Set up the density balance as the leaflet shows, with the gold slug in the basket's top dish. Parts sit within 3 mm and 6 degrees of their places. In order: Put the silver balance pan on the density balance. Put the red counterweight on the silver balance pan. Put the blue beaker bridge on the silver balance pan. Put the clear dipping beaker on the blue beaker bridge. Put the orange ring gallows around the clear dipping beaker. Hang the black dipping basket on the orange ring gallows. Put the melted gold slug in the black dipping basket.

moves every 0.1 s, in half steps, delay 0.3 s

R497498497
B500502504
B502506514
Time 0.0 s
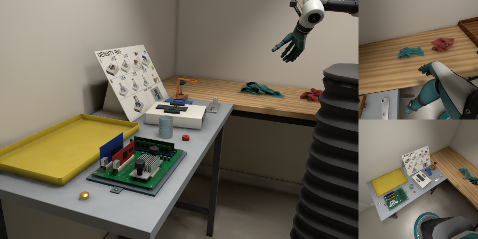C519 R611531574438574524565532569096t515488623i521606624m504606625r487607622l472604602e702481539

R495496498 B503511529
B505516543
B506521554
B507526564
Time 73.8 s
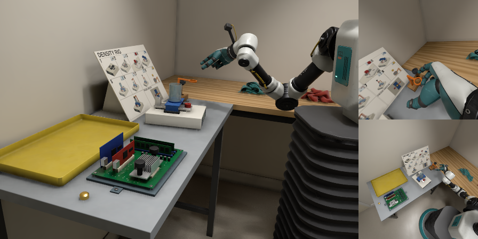C519 R529547574421561505505499600066t515492624i518600625m506547593r490540566l479539560e621576557

hold
hold
hold
hold
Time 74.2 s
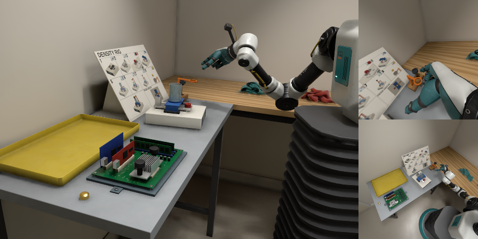C519 R529547574421561505505499600072t515488623i515605624m506544575r490540566l479539560e621576557

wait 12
R500470500500498500500t500511502i500493502
R498442501500496500500i500489502
R499416503502494499500i500489501
R497402503502492499500t500505500i500496500
R495390504502490499500t500504500i500497500
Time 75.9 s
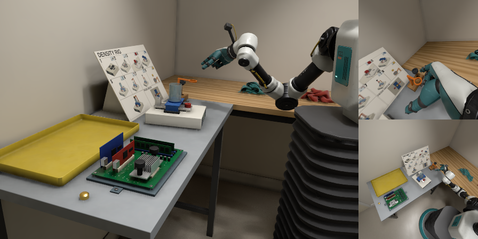C519 R528544574421561504504499600065t515492624i515602625m506544575r490540566l479539560e619572561

R495386504502488499500i500498500
R493386508502486499500t500502500i500496500m500500499l500500499
R490384513504480498500t500508501i500491501m500500497r500500498l500501498
R485396520503472497500t500504500i500498500m500500499r500499500l500501500
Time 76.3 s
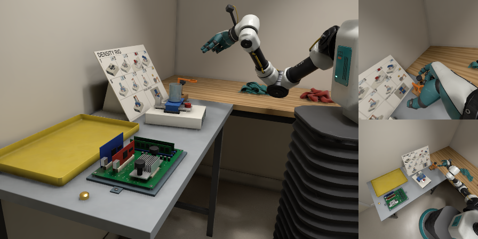C519 R528524576421561499498498600053t515501625i515593626m506544575r490540566l479539560e610559569

R484414527505466496500t500499500i500502500m500500501r500500501l500500501
R483442530505462498500t500496499i500505499
R483464530505460498500
R483482530504462498500
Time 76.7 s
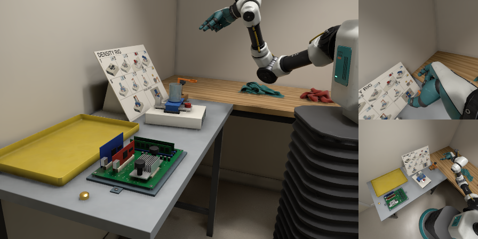C519 R525503579424564488481496598044t515506625i515587626m506544573r490540565l479540559e606542576

R478488530504462498500
R476492530504462498500
R473496527503460497500
R474498531505462496500
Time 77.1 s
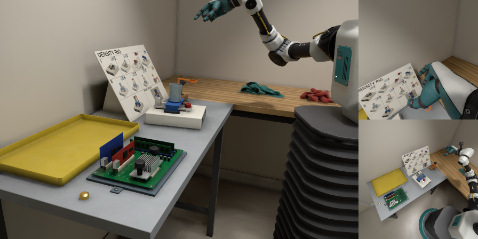C519 R522498586431566470456494589050t515502624i515591625m506544574r490540566l479539560e623526585

R476502528505462498500
R479516527505462498500
R482532528505462498500
R484560527505464498500
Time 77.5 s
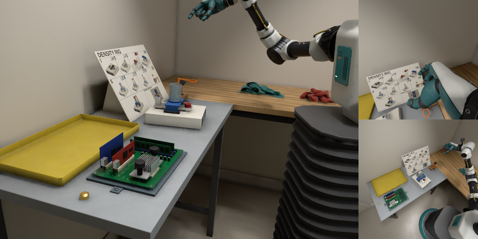C519 R517497592444569454432493573050t515502624i515591625m506544574r490540566l479539560e611529582

R482584523505468498500
R487602519505476498500
R492608512504482498500
R497608508502488499500
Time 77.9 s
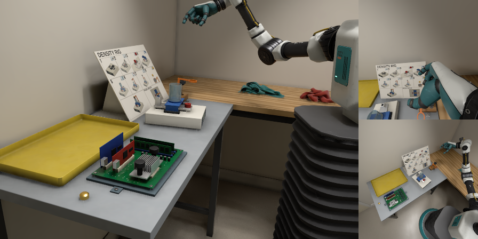C519 R514507597459571443415493552050t515502624i515591625m506544574r490540566l479539560e605530579

R498606505502490499500
R498598505502492499500
R497590503502492499500
R497580503502492499500
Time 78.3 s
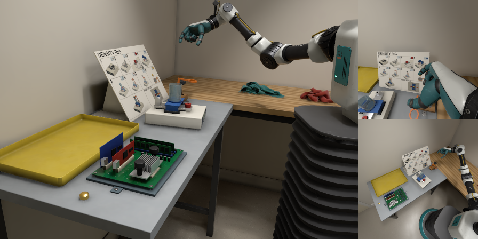C519 R512533600468573440409493540050t515502624i515591625m506544574r490540566l479539560e610536580

R499570503502494499500
R498556501502496499500
R500542500500496500500
R502522499500498500500
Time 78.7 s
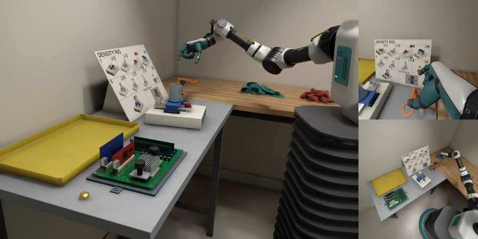C519 R511551602472574439406493535050t515502624i515591625m506544574r490540566l479539560e611541578

R503506497
hold
hold
hold
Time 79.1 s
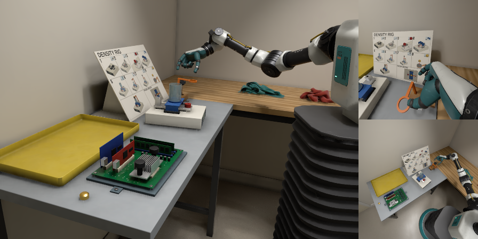C519 R510558602473574438406494533050t515502624i515591625m506544574r490540566l479539560e610543577

hold
hold
hold
R504494498
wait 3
R500512485
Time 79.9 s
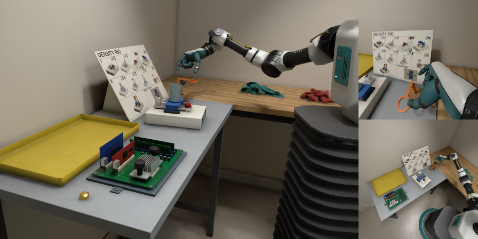C519 R511557602473574438406494533050t515502624i515591625m506544574r490540566l479539560e610542577

R495526474
R492536468
R491532471
R494526476
R496518482
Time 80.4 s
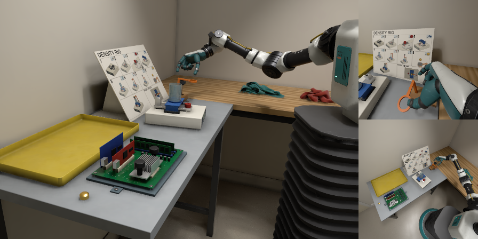C519 R510561599473574438406494533050t515502624i515591625m506544574r490540566l479539560e611545577

R499506487
hold
hold
R504496498
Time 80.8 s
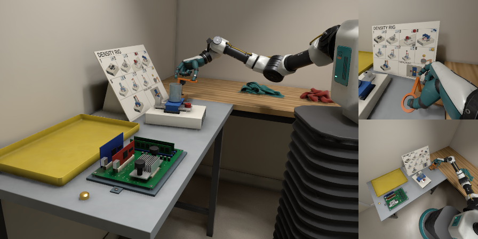C519 R508567595473574438406494533050t515502624i515591625m506544574r490540566l479539560e612548576

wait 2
Rt500506500i500495500
hold
Rt500506500i500495500
Rt500505500i500495500
Rt500505500i500495500
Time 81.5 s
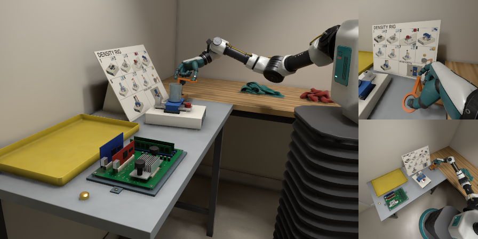C519 R508567595473574438406494533047t515504624i515589625m506544574r490540566l479539560e612548576

Rt500505500i500495500
Rt500504500i499500500
Rt500499500i500499500
Rt500506500i500492500m500500499r500500499l500500499
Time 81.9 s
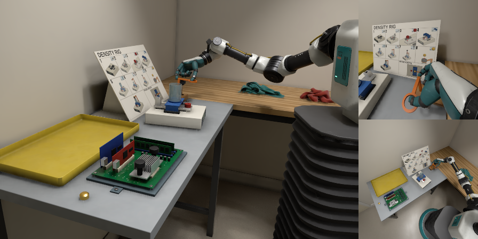C519 R508567595473574438406494533038t515511624i515584625m506544574r490540566l479539560e612548576

Rt500512499i501485499m500500497r500500497l501500497
Rt501517498i502482498
Rm500500497r500500497
R503494497t501518498i502481498m500500497r500500497l501500497
R503486497m500500497
R503476497m500500497r500500497
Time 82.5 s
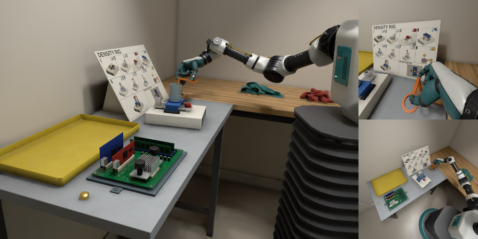C519 R508567595473574438406494533035t515513624i515582625m506544571r490540563l479539557e612548576

R505464496i501481497m500500497r500500497l500500498
R505458498
R505458498m501500497r500501497l500500498
R505462498
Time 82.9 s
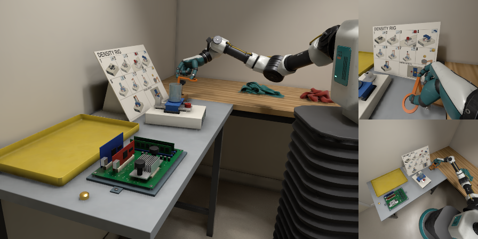C519 R508563595473574438406494533035t515513624i515581626m506544567r491540560l479539554e612547576

R503476497i502482498m500500497l500501498
hold
Rm500501498r499501499
hold
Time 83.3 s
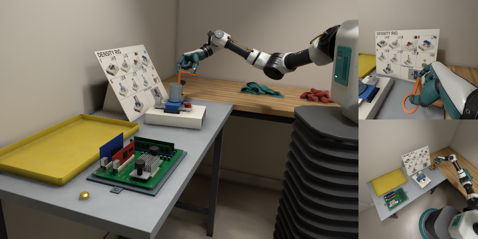C519 R509557595473574438406494533035t515513624i515581625m507544565r491541557l479539552e612545577

Rr499501499l500501500
R500492485
R492486467502498499500
R484480444501496497500
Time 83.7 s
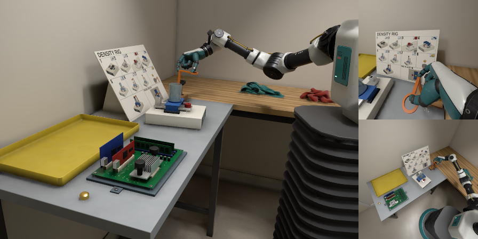C519 R508557595473574438406494533035t515513624i515581626m507545563r490542556l478541551e612545577

R476476427499496498500
R471474415499494498500
R469470406499494498500
R467468403498492496500
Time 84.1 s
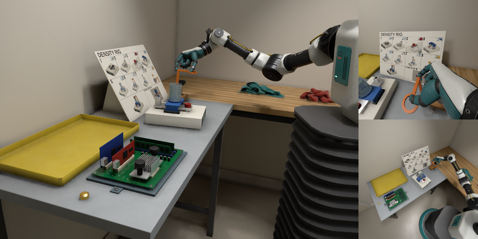C519 R505555585475574438405495531035t515513624i515581626m507545563r490542556l478541551e610548575

R468470405498492496500
R467470403499494498500
R467470403499494498500
R470470408499494498500
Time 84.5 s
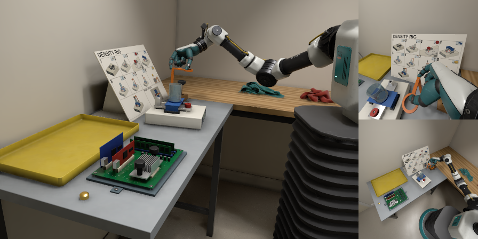C519 R498549563481574436403497526035t515513624i515581626m507545563r490542556l478541551e599553567

R472472414501494497500
R476476421501494497500
R478480431499494498500
R480484441499496498500
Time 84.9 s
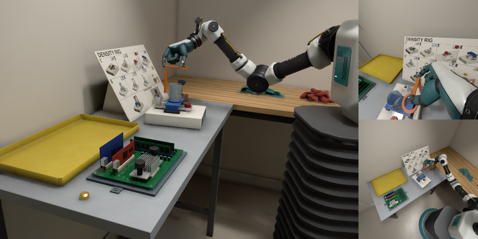C519 R492544545484574435402499522035t515513624i515581626m507545563r490542556l478541551e587557554

R483486448499496498500
R489494461
R495504478
R500510489
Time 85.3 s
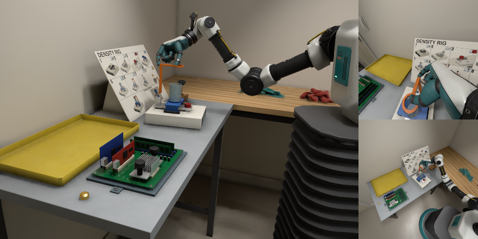C519 R488541534487574434402501519035t515513624i515581626m507545563r490542556l478541551e578557544

R502510495
R503504497
R501502497
hold
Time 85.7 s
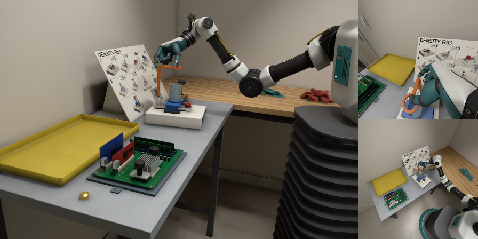C519 R487543532488574434402501519035t515513624i515581626m507545563r490542556l478541551e577559541

hold
R504498498
hold
hold
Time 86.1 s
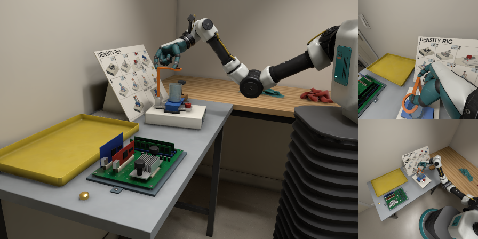C519 R487544532488574434402501519035t515513624i515581626m507545563r490542556l478541551e578559541

hold
hold
hold
R501498497
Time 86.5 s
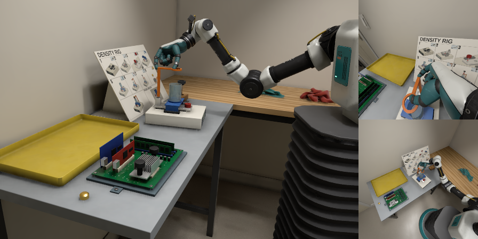C519 R487544532488574434402501519035t515513624i515581626m507545563r490542556l478541551e578559541

R502500499
hold
R502498499498500501500
R501500497
R502502499500500500500
